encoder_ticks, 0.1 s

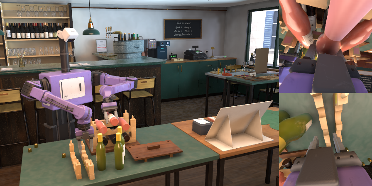R joints 103 31 56 70 88 82 -147, 613 -232 902, 0 0 -100, -42 -91 0, 50. L joints 82 40 93 119 -100 -86 -96, 506 43 969, 50 -22 -84, 40 92 0, 54. Torso joints 760. Base. Camera 1741 -942 1507, -69 69 -22, 71 70 -2
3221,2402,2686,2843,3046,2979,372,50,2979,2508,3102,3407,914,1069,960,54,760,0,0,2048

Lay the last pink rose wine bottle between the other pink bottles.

3162,2389,2687,2818,3042,2926,385,50,2953,2508,3079,3402,860,1099,961,44,760,0,0,2048
